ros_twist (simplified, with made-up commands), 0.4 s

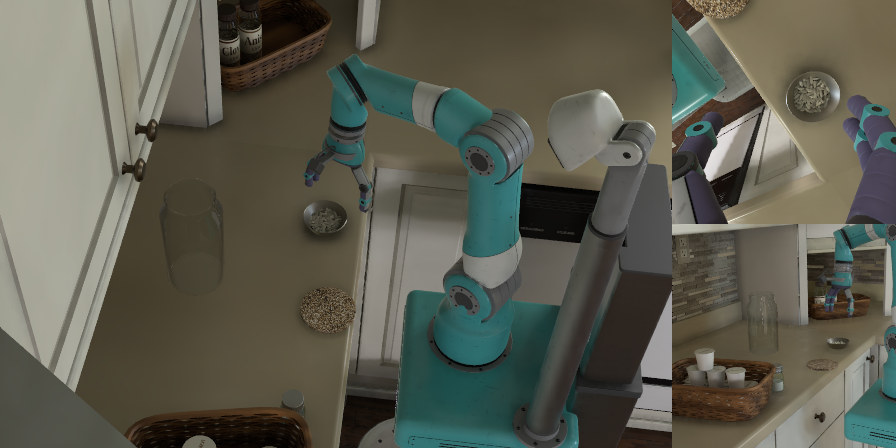R 314 -130 139, 6 10 -99, 88 -48 0, 92, tips 0 -54 123, 10 53 123, -10 53 123. Camera 231 1168 1533, 4 -66 -75, -99 -11 4

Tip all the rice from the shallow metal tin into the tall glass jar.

twist: {linear: {x: 0.012, y: -0.052, z: -0.047}, angular: {x: 0.03, y: -0.03, z: -1.22}}
gripper: {position: 0.092}
thumb: {thumb_x: 0.000, thumb_y: 0.000, thumb_z: 0.000}
index: {index_x: 0.000, index_y: 0.000, index_z: 0.000}
middle: {middle_x: 0.000, middle_y: 0.000, middle_z: 0.000}
